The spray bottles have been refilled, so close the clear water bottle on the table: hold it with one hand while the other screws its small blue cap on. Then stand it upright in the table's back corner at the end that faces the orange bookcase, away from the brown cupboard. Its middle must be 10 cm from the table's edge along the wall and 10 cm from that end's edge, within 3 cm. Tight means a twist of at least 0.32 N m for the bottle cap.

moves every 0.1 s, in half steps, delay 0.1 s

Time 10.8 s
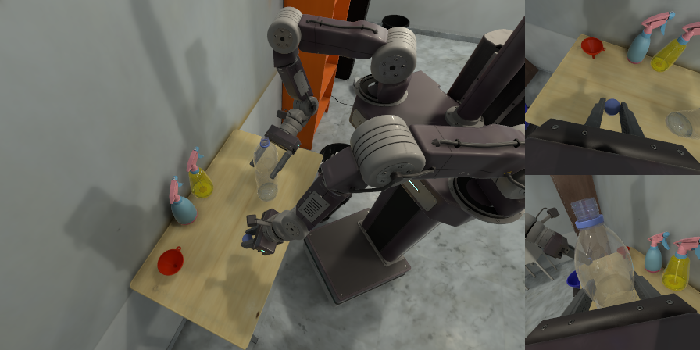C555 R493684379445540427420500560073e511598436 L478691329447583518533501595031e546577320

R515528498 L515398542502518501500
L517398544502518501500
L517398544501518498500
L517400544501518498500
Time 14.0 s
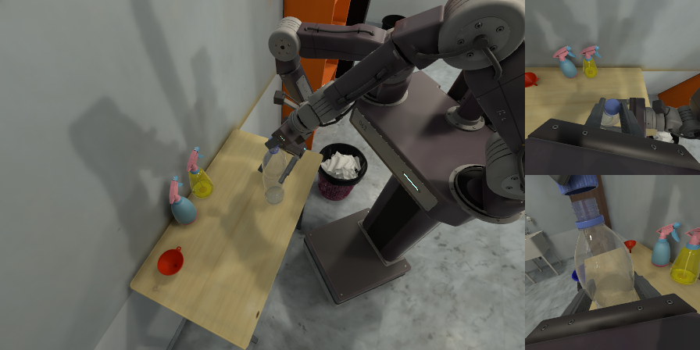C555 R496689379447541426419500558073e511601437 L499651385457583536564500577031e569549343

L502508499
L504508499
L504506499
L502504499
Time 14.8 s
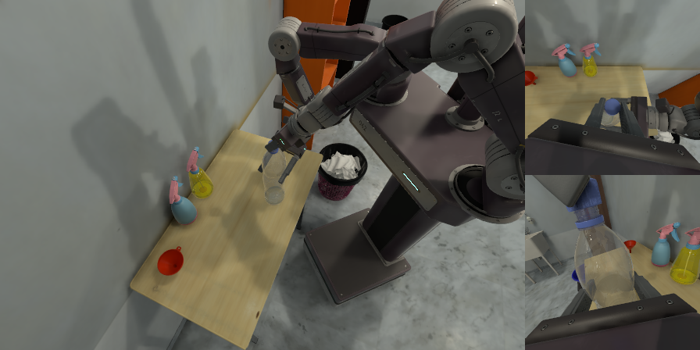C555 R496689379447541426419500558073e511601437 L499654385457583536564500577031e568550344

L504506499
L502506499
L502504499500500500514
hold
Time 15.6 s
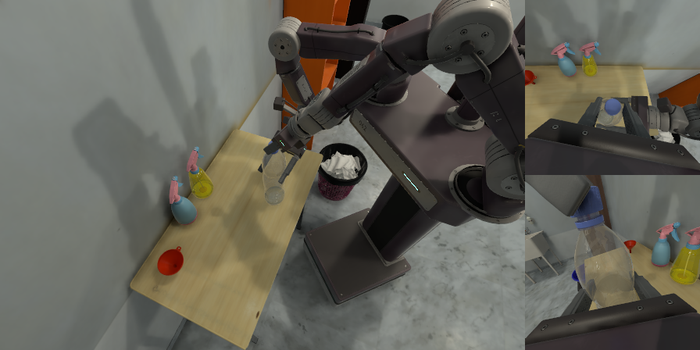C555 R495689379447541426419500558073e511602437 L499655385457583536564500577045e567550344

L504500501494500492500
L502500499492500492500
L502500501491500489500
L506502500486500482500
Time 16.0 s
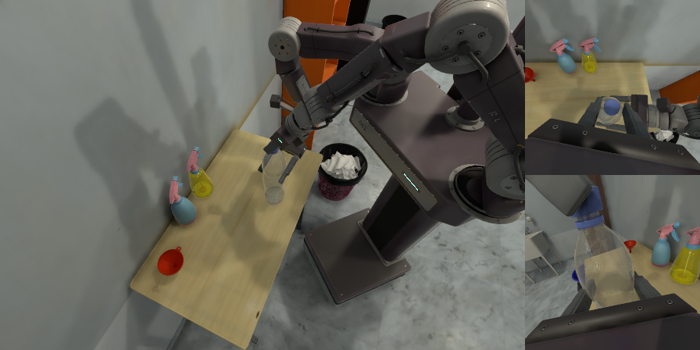C555 R495689379447541426419500558073e511602437 L499655386463587532564499576045e566551345

L505504495478500475500
L505504491475498472500
L503502490475498472500
L504502495475498472500
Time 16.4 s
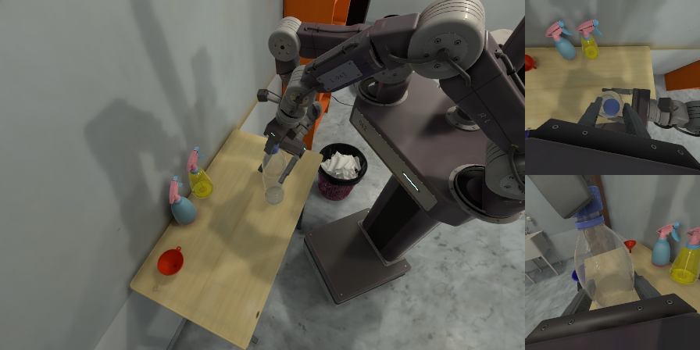C555 R495689379447541426419500558073e511601437 L499656385480597517564499577045e562557349

L505502495475500472500
L505500495478500475500
L505498497483500479500
hold
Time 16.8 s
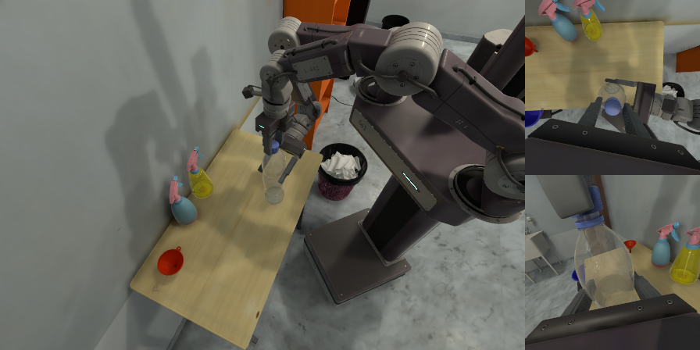C555 R495689379447541426419500558073e511601437 L499657384498600501564500577045e555571355

L504500499497500497500
hold
L504498499500500500460
L502496499500500500460
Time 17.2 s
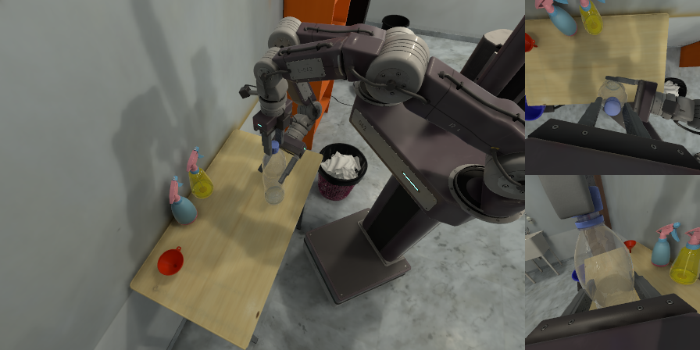C555 R496689379447541426419500558073e511601437 L500657384500600500564500577045e555573355

L502498499500500500460
L502498499502500501463
L502498499502504501500
L502500499500522500500
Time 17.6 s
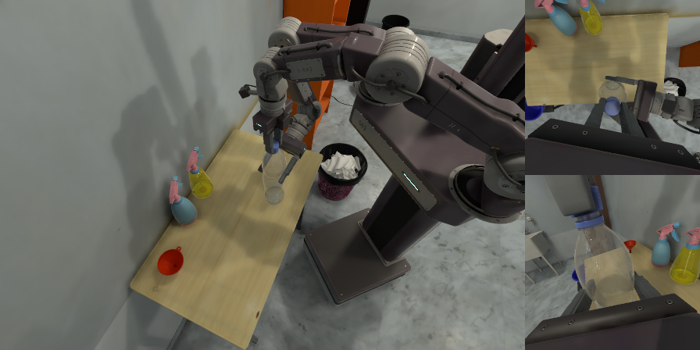C555 R495689379447541426419500558073e511601437 L500657384500600500564500577031e555573355

L504502499500548500500
L504502499500578500500
L502502499500602500500
L502502499500614500500
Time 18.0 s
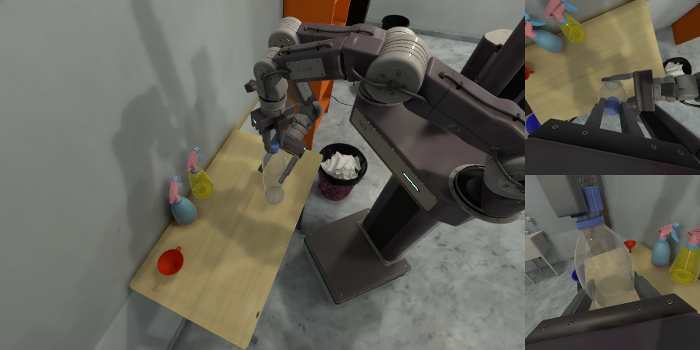C555 R495689379447541426419500559073e511602437 L500657384500600500593500536031e555573356

L503502497500616500500
L505502497500616500500
L505502497500616500500
L504502499500616500500
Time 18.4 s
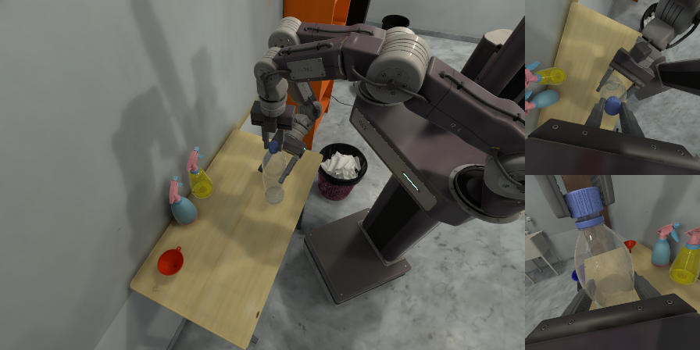C555 R496689379447541426419500558073e511602437 L500657384499600500590500456031e555573355

L504502499500616500500
L502502499498616499500
L503502497498616499500
L505502497500616500500
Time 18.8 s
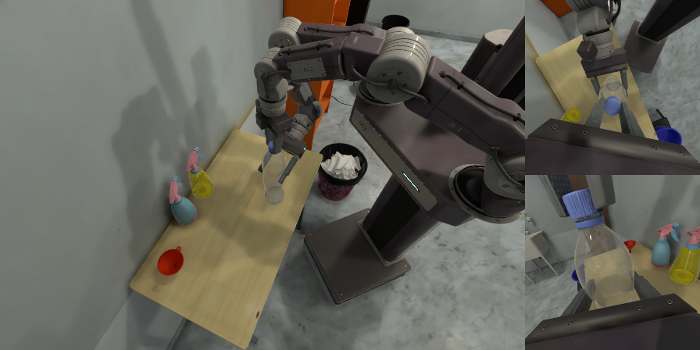C555 R495689379447541426419500559073e511602437 L499657384500600500529500404031e555573355

L505502497500616500500
L505502497498616499500
L503502497498616499500
L503502497498616499500
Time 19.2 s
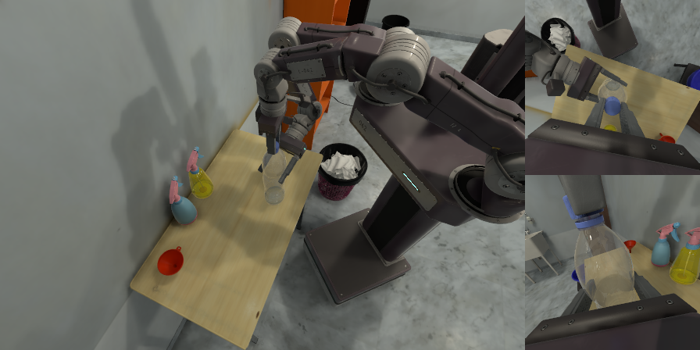C555 R496689379447541426419500558073e511602437 L500657384500600501450501413031e555573355

L505502497498616501500
L505502497498618501500
L505502497498618501500
L503502497498616499500
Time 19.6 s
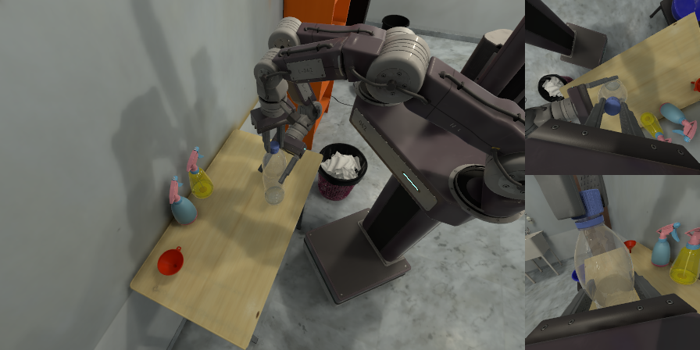C555 R496689379447541426419500558073e511602437 L500657384500600501402500478031e555573355

L503502497498616499500
L503502497499616502500
L503502497499616502500
L503502497499616502500
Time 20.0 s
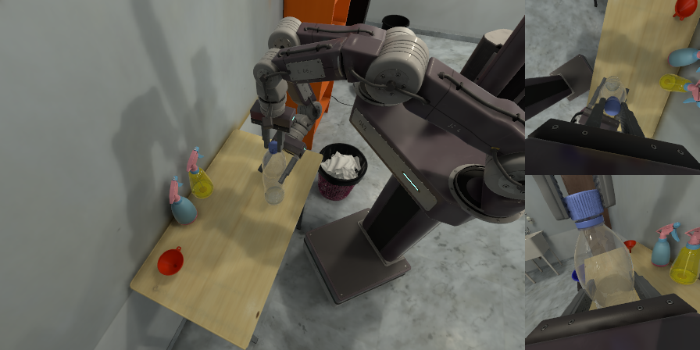C555 R496689379447541426419500558073e511602437 L500657384500600501418500557031e555573355

L502502499499616502500
L502502499499616502500
L502502499499614502500
L502502499499602502500
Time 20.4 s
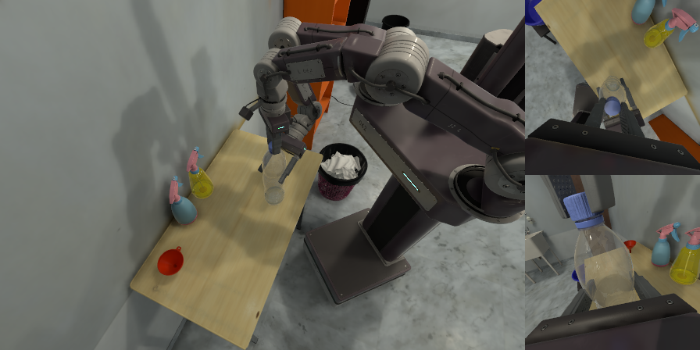C555 R496689379447541426419500558073e511602437 L500657384500600500485500599031e555573355

L502502499500584500514
L502502499500550500500
hold
hold
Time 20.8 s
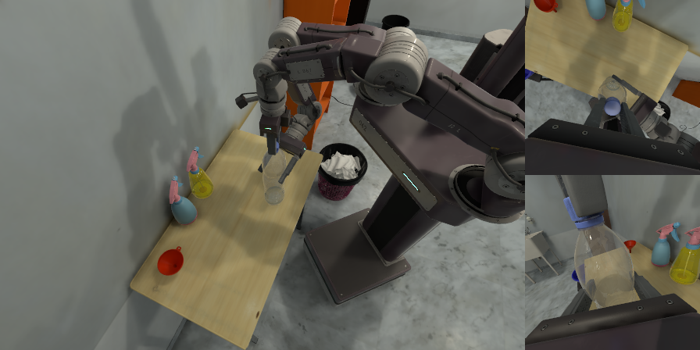C555 R495689379447541426419500558073e511602437 L500658384501600500524500597045e554574356

L502498499500494500500
L502496499500464500500
L503494497499430502500
L505496497499408502500
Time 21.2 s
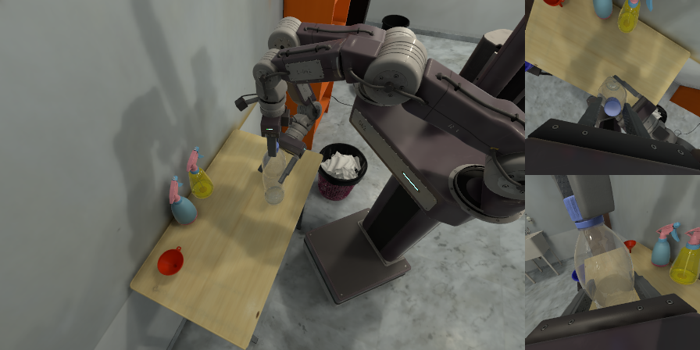C555 R495689379447541426419500558073e511602437 L500657384500600500500500600045e555573355

L504496499500402500500
L504498499500400500500
L502500499500398500500
L502498499500398500500
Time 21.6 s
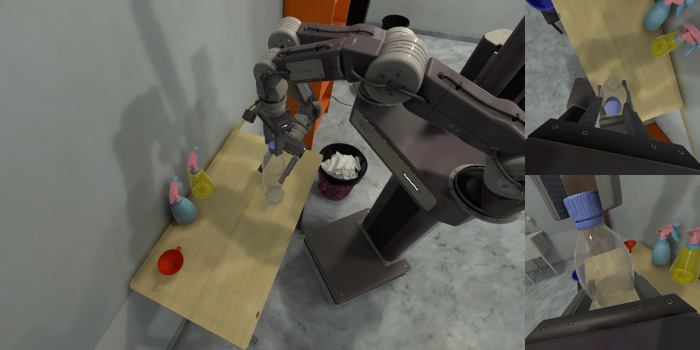C555 R495689379447541426419500558073e511602437 L500657384500600500435500576045e555573356

L502498499500398500500
L502498499500398500500
L504498499500398500500
L505498497500398500500
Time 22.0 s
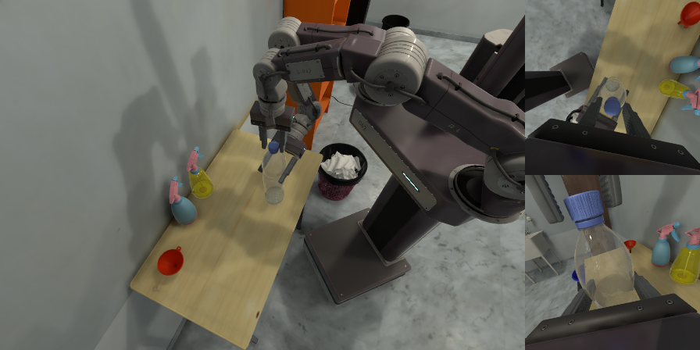C555 R495689379447541426419500558073e511602437 L500657384501600500401501513045e554574355

L504498499499400502500
L502498499500402500500
L502498499500412500500
L503500497500444500500
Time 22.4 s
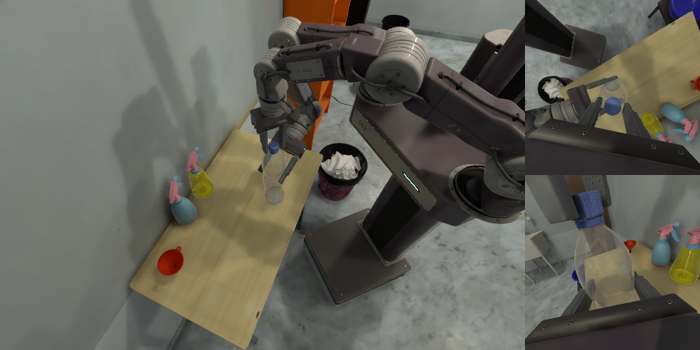C555 R496689379447541426419500558073e511602437 L500657384500600500415500447045e555573355

hold
L504498499
L504498499500500500460
L504498499500500500460
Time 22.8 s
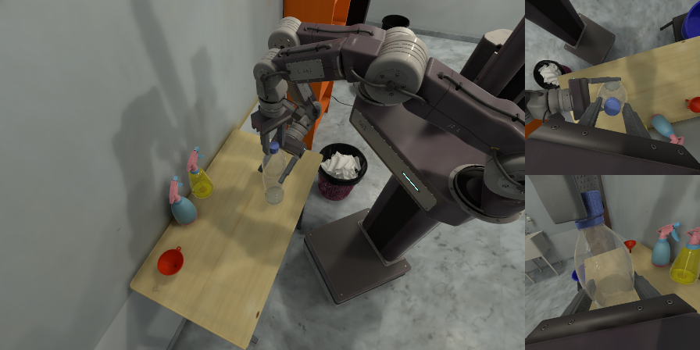C555 R495689379447541426419500558073e511601437 L500657384500600500421500439045e555573356

L502498499500500500460
L502498499500500500490
L502498499502506501490
R504498499499500502500 L502498499502536501490
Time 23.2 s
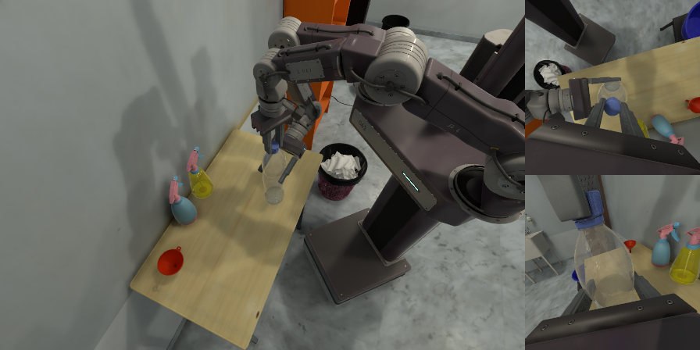C555 R495689379447541426419500558073e511601437 L500657384500600500420500440031e555573355

L502498499500570500500
L502498499499594502500
R502498499 L502498499499604502500
L502498499500608500500
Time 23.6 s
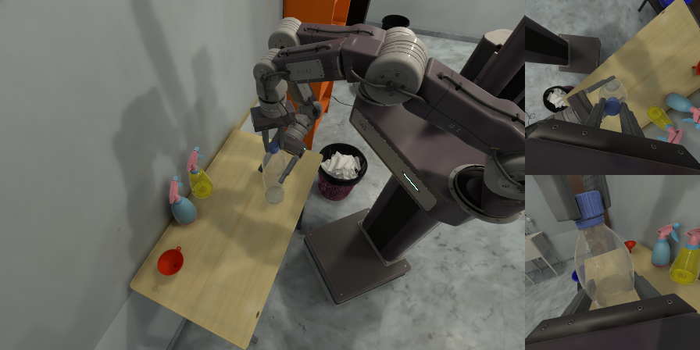C555 R496689379447540426419500558073e512602437 L500657384500600500400500496031e555573355

L502498499500610500500
L504500499500610500500
L505500497500610500500
L505500497500612500500
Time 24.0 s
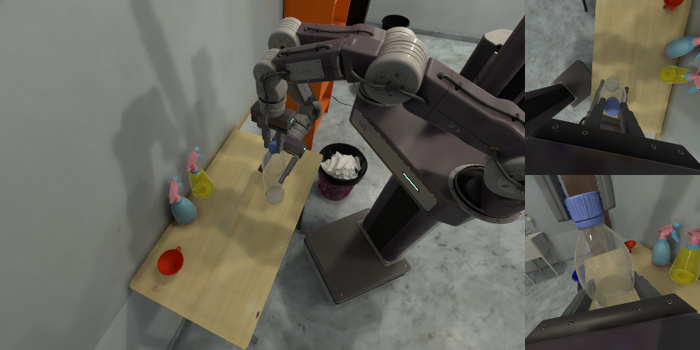C555 R496689379447540426419500558073e512602437 L500658384500600500426500568031e555573356

L503498497500608500500
R502498499 L502498499500588500500
L504498499500566500500
L505498497500540500500
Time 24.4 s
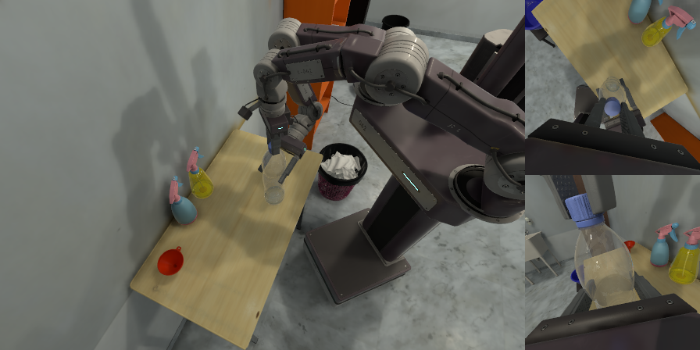C555 R495689379445541427420500560073e511602437 L499658384500600500479500598031e555573355

hold
L505498497
hold
hold
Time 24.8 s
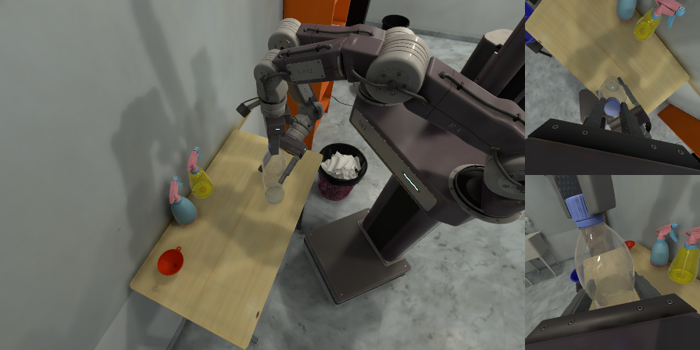C555 R496689379445541427420500560073e511602437 L500658384500600501485499599031e555573355

L505500497498504499514
hold
hold
hold
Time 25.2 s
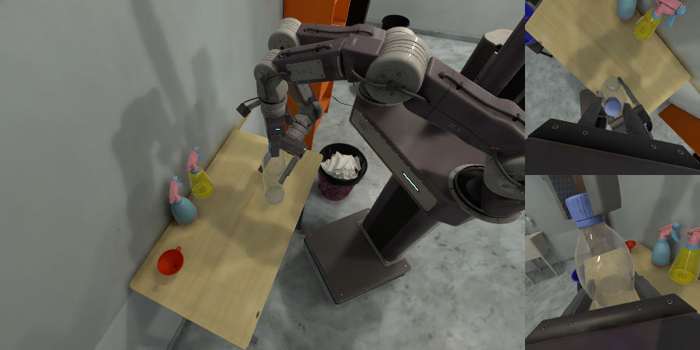C555 R496689379447540426419500558073e511602437 L500658384500600500487500599045e555573355

L502488499
L502472499
L501452496501498502500
L497438489504494507500
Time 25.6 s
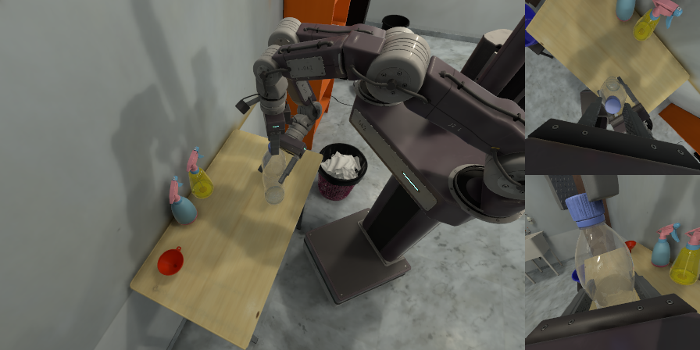C555 R495689379447540426419500558073e511602437 L499653384499600500487500599045e555571355

R502488501 L488440478507488512500
R499472504500502500500 L479458463509482519500
R489462524500506500500 L474478453512478524500
R475464551500514500500 L470490450513478527500
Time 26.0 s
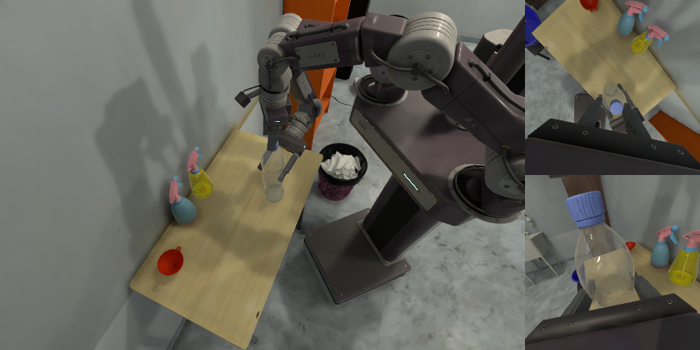C555 R494685381445541427420500560073e512597439 L495644378487599506476491597045e560559348

R460474578500522500500 L471494455513478528500
R450486598500528500500 L473496457513476528500
R446496605499530502500 L471496455513476527500
R445498607501534502500 L470494450513478527500
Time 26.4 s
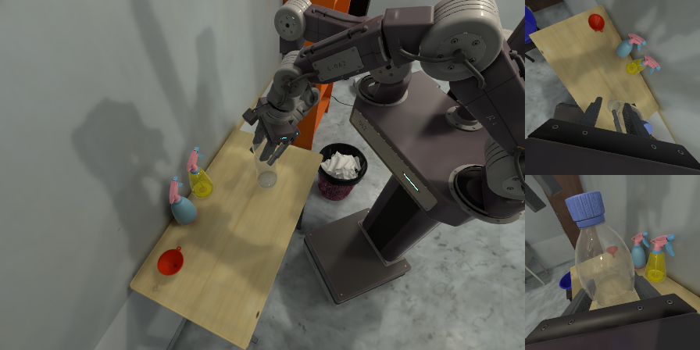C555 R486682397435541436430501571073e517592447 L489644369469594511465478591045e565552343

R443498607502536501500 L470494450511480526500
R445498607502536501500 L474494451510480524500
R445498607500536500500 L478494459507484519500
R447498610500536500500 L484496469505490512500
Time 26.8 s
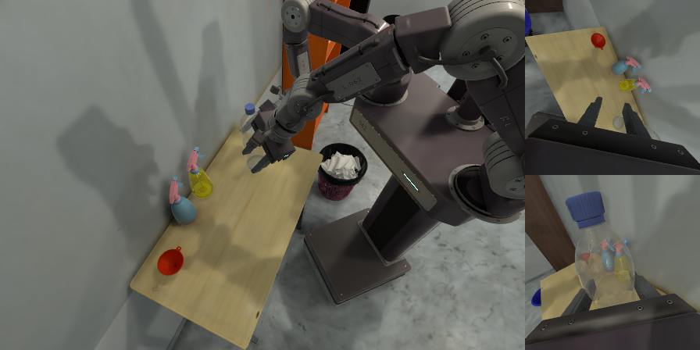C555 R473682422420541455451500587073e523591456 L483643359450586513457463582045e567548337

R447498610500534500500 L489498478502494507500
R448498606502530501500
R453506593502522501500 L502498494
R465522573502514501500
